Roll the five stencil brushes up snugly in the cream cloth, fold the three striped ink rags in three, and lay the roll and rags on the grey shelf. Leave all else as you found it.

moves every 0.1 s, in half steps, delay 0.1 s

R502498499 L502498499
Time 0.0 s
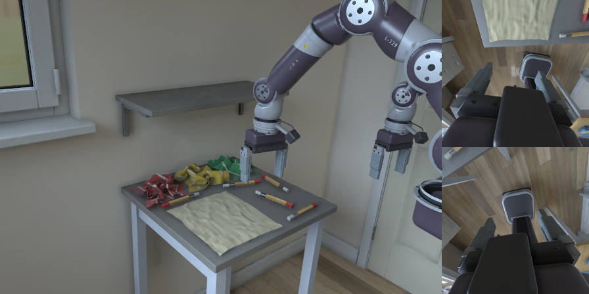C521 R623607493500600500590500544094e658493472 L530605471500600501589500545094e570498440

B503502502
B511508508
B521516516
L497502502 B531525523
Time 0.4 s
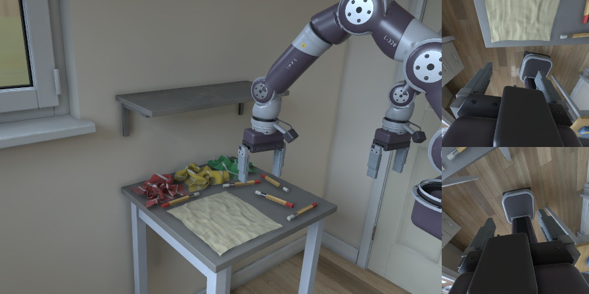C521 R618607494499600500589501546094e652493474 L526604470499600501588500547094e565499440

B540531529
B547537535
B550540538
B551541539
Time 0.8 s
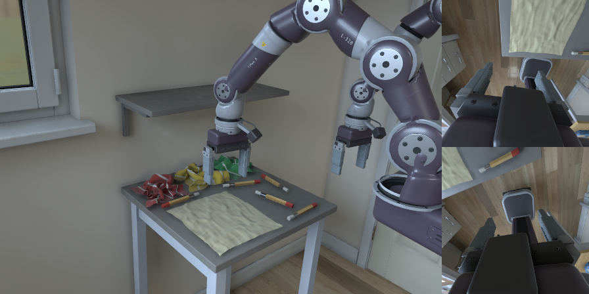C521 R588607500500600500584500555094e625493483 L498604467500600500584500555094e541498440

B550539538
B547537535
B541533531
B533526525
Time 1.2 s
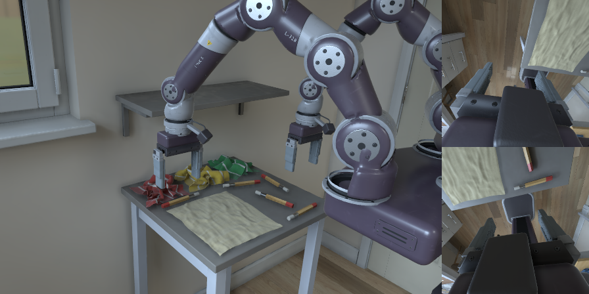C521 R556607502500600500578500563094e596493489 L471605460500600501578499563094e517498438

B524518519
B513510510
hold
R508498500
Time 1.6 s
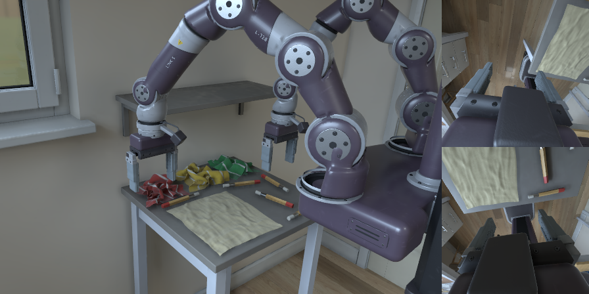C521 R546607502500600500576500566094e586493490 L462605457500600501575499566094e509498436

hold
hold
hold
hold
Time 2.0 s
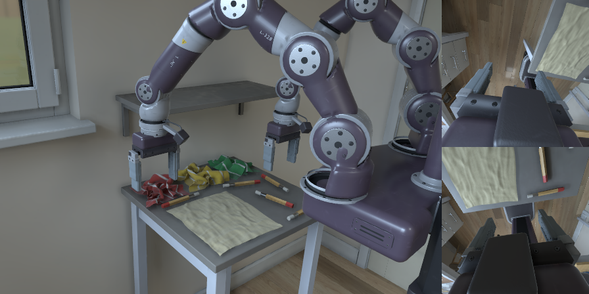C521 R546607502500600500576500566094e585493490 L462605457500600501575500566094e509499437

hold
hold
hold
hold
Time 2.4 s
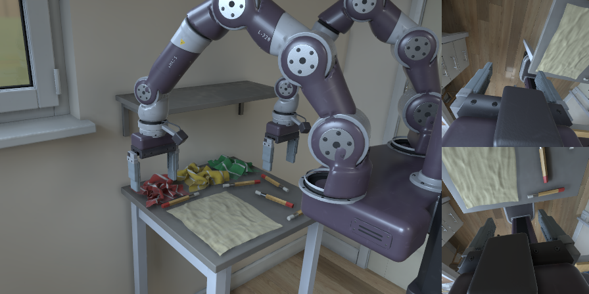C521 R547607502500600500576500566094e585493490 L462604457500600501575500566094e509498437

E498500
E481497
E452491
E419485
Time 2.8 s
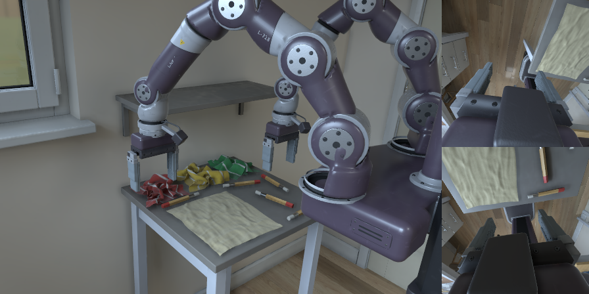C521 R546607502500600500576500566094e585493490 L462605457500600501575500566094e509498437

E396480
E393480
E410483
E443489
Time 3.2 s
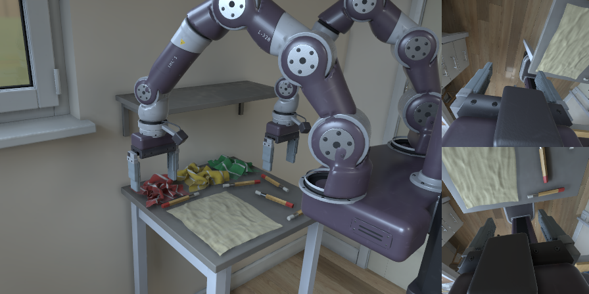C521 R546607502500600500576500566094e585493490 L462605457500600501575500566094e509498437

hold
hold
hold
hold
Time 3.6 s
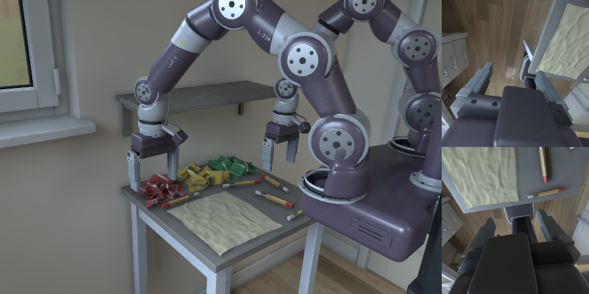C521 R546607502500600500576500566094e585493490 L462605457500600501575500566094e509498437

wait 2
R506502502500496500500 L507502504500504500497
R510508504500488500494 L513508509502512501500
R515518507500480500500 L520518517503520503493
R518524510500474500490 L524524524502526504485
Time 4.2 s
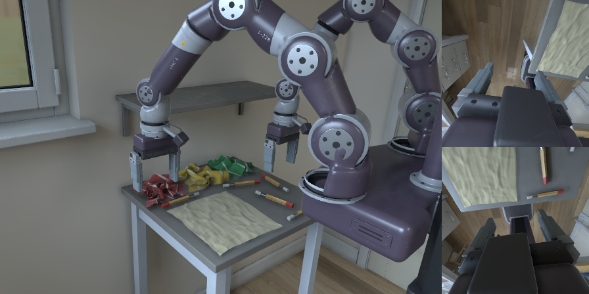C521 R548609502500600500570500571088e585494491 L464607459499600502580500560084e509499438

R521528513500468500500 L526528531502530504500
R522530514500466500496 L528530535502534504492
R522530514500466500500 L527532536503534503500
R522530514502466501495 L525532538503536503493
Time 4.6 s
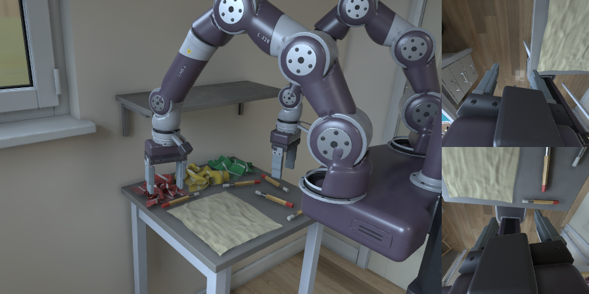C521 R552616505500600500551500586079e583497494 L469613466497600503592501540068e509501443

R525530514500466503500 L523532541503536505500
R525532514500464500495 L521532542503536505494
R525532514500464500500 L521532542502534504500
R522530514500464500495 L520532544502534504494
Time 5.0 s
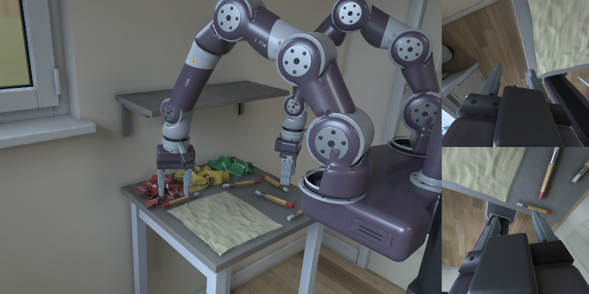C521 R556623508500600500528500596069e581501498 L473621475495600505599504515055e509506449

R522530514500466500500 L517532547502534504500
R524530513500466500495 L517532547502534504495
R522530514502466501500 L517532547503534505500
R522532514502464501495 L516532548502534507496
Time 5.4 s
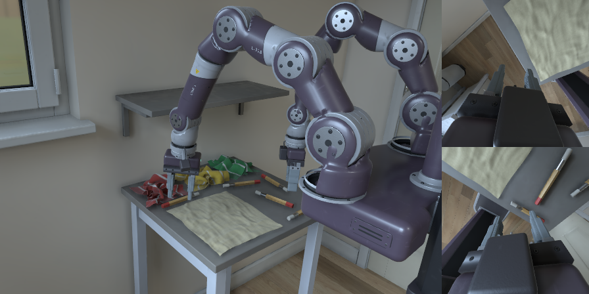C521 R560629511500600500503500600059e579505502 L477628485494600507599507490044e510512456

R524532513500464500500 L515532550500534506500
R524530513500466500495 L515534550500536506496
R522530514500466500500 L512534550502536504500
R522530514502464501496 L509532553502534504497
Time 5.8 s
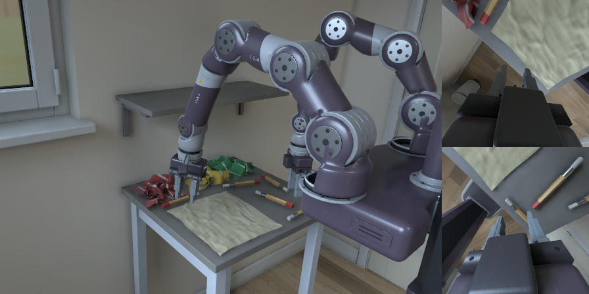C521 R565636514500600500477500597049e578511507 L479636495492599509593511465036e510519463

R522532511500464500500 L506532561500534506500
R521530513500466500495 L502532565502534507500
R522530514500466500500 L496534568500534506500
R522530514502466501496 L492534573499534507496
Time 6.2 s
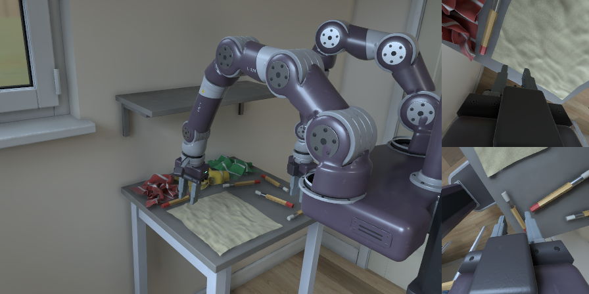C521 R569643517500600500454500589040e577517512 L480643509491599511581514443033e511529471

R521528513502466501500 L491532572501532508500
R519526511500470500500 L490526566502530507500
R515518507500478500500 L492520549502522504500
R510512504500486500500 L495514533500514503500
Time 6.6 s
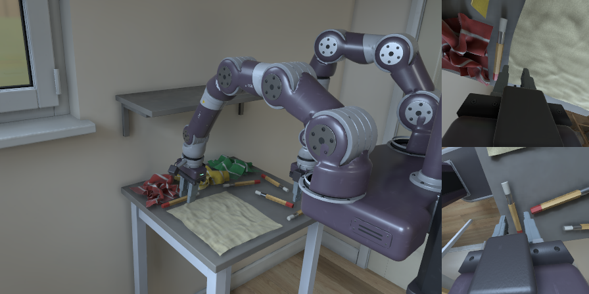C521 R573649520500600500436500577036e579522515 L478649522489599512567516428029e512541477

R504504501500492500500 L497504516
R500500500502496501497 L499498504502502501500
R501498498502500501497
R501498498
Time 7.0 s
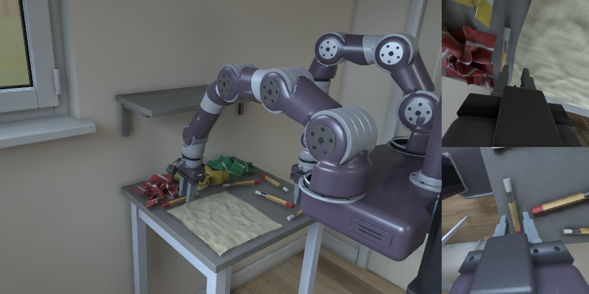C521 R573650520499600500433500574033e580523515 L477650524489599513565517426029e512543478

L501498498
hold
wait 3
R503498497 L503496497
hold
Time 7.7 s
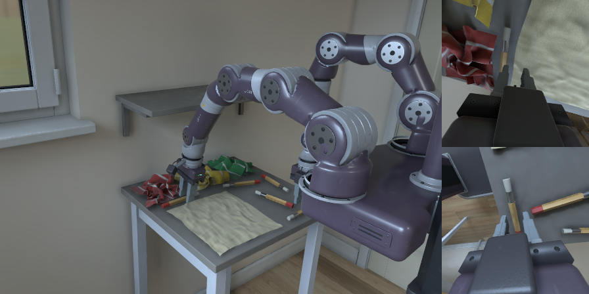C521 R573649520499600500433500574033e580523515 L477650524489599513565517426029e512543477

hold
hold
R501500498 L499498504
R503504497 L494498510500500500497
R503508497 L490498518
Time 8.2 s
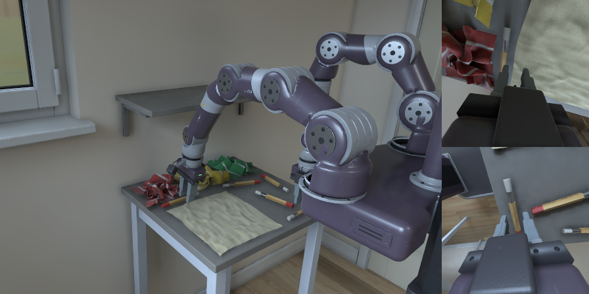C521 R573649520499600500433500574033e580523515 L477650524489599513565517426029e512543478

R501512498 L487500521
R503512497 L489502519
R501512496 L488504516
R501512496 L492508512
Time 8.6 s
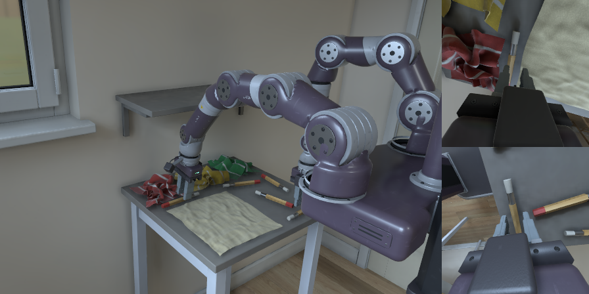C521 R573652520499600500433500574033e580526515 L474651529489599513565517426026e512549479

R503512497 L495512506
R501510498 L497514503
R503506497 L497512503
L500506500
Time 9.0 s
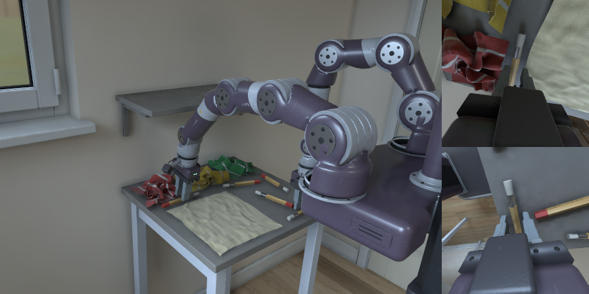C521 R573655519500600500433500574033e580528514 L473653531489599513565517426026e512553479

hold
hold
R501500498 L501498498
hold
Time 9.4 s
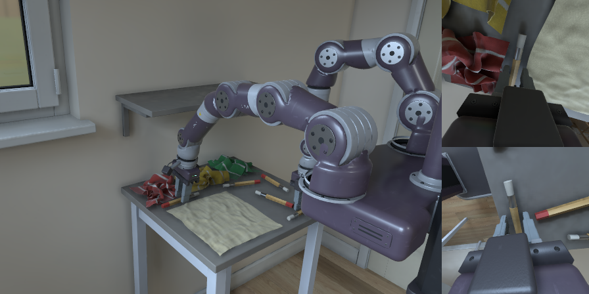C521 R573655519499600500433500574033e580528514 L473654531489599513565517426026e512554479

hold
R501502498
R501504498
R501504498
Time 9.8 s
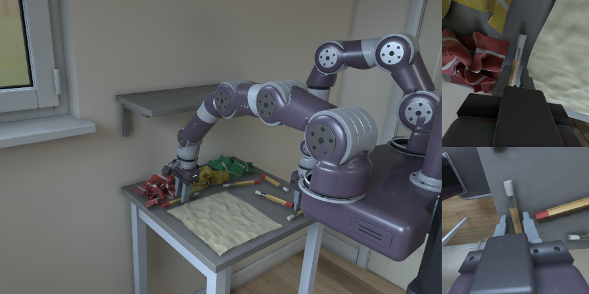C521 R573656519499600500433500574033e580529514 L473654531489599513565517426026e512554479

R501502498
R501504498
R501504498
R501504498e492504506 Le500506500
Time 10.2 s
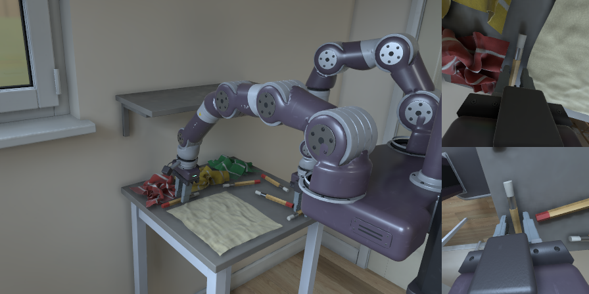C521 R573657519499600500433500574033e580530514 L473654531489599513565517426026e512554479

R501502498
R501504498
R501498498 L501498498
hold
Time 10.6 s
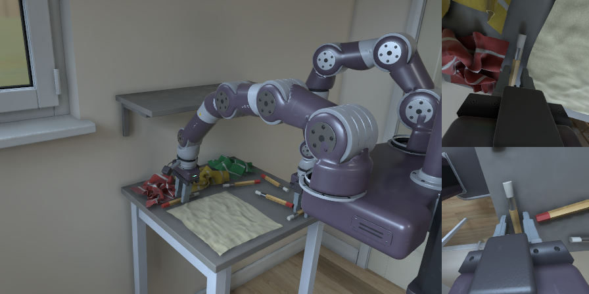C521 R573657519499600500433500574033e579530515 L473654531489599513565517426026e512554479

hold
hold
hold
hold
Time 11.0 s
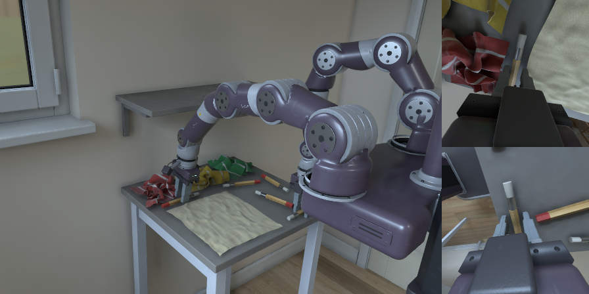C521 R573657519499600500433500574033e579530515 L473654531489599513565517426026e512554479

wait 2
L501500498
L501502498
L501504498
hold
L503502497
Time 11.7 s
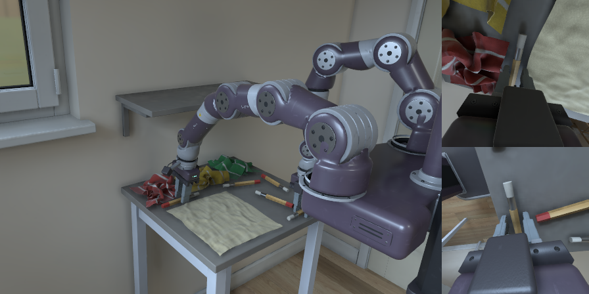C521 R573657519499600500433500574033e579530515 L473655531489599513565517426026e512555479

L503502497
L501504498
L501504498
L501502498
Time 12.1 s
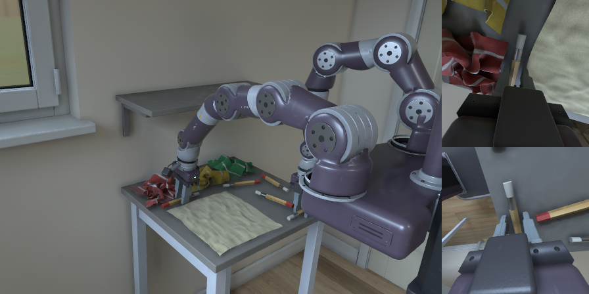C521 R573657519499600500433500574033e579530515 L473656531489599513565517426026e512556479

L501500498
L501502498
L501502498
L501498498
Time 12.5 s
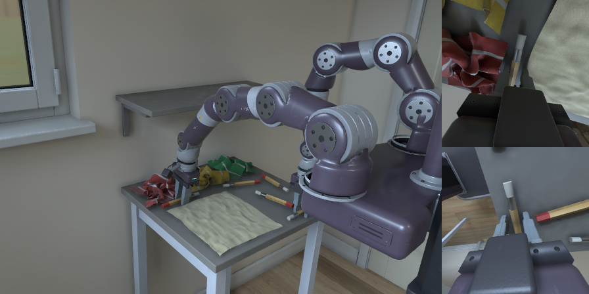C521 R573657519499600500433500574033e579530515 L473657531489599513565517426026e512556479

hold
hold
hold
hold
